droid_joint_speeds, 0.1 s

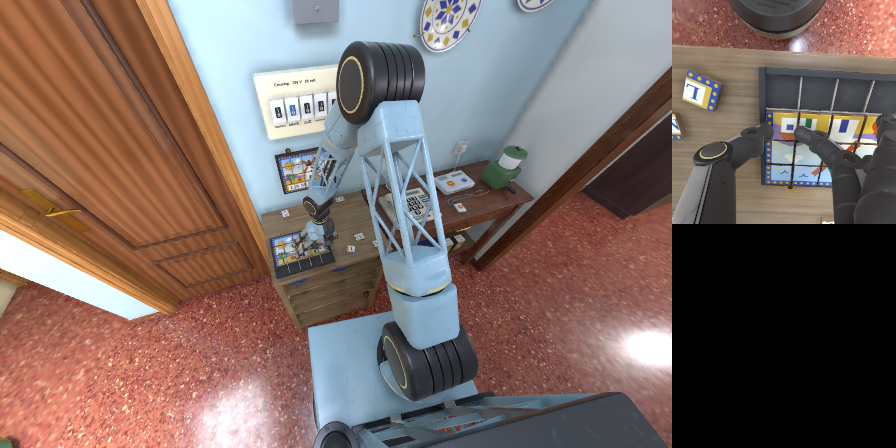R joints -5 40 13 123 -25 20 -59, 574 148 43, 0 0 -100, -13 99 0, 27, tips 0 -26 176, 30 119 162, 0 24 178, -30 119 161. Torso joints 548. Camera 15 190 893, 61 -12 -78, -19 -98 0

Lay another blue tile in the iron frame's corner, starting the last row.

[0.13, -0.18, 0.03, 0.10, 0.11, 0.07, 0.04, 0.82, 0.000, 0.000, 0.000, 0.000, 0.000, 0.000, 0.000, 0.000, 0.000, 0.000, 0.000, 0.000, 0.000]
